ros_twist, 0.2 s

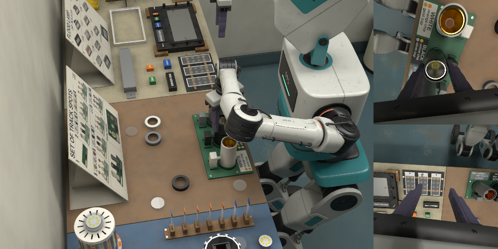R 310 -370 267, 0 0 -100, 0 100 0, 66. L 340 -32 105, 0 0 -100, 87 50 0, 54. Base. Camera 570 1162 1422, -6 -67 -74, -100 9 0

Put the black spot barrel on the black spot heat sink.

right_twist: {linear: {x: 0.000, y: 0.000, z: 0.000}, angular: {x: 0.00, y: 0.00, z: 0.00}}
right_gripper: {position: 0.066}
left_twist: {linear: {x: 0.000, y: 0.000, z: 0.000}, angular: {x: 0.00, y: 0.00, z: 0.00}}
left_gripper: {position: 0.064}
cmd_vel: {linear: {x: 0.000, y: 0.000}, angular: {z: 0.00}}
